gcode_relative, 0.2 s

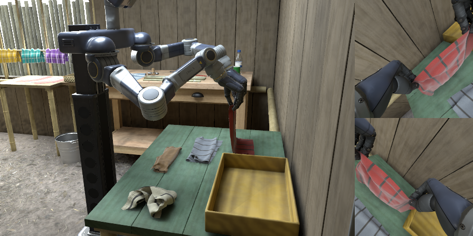R 581 -68 236, -1 5 -100, 98 21 0, 0, tips 17 44 124, 21 54 126, 5 48 126, -13 47 122, -28 49 109. L 582 147 219, -1 -5 -100, -98 21 0, 0, tips 15 -40 125, 21 -53 126, 3 -50 125, -12 -47 122, -28 -49 109. Base. Camera 684 -1299 580, -26 92 -30, 96 26 -2

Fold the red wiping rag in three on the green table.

T1 G91 G1 X-5.4 Y0.3 Z-4.8
T2 G91 G1 X-6.2 Y0.0 Z-4.9
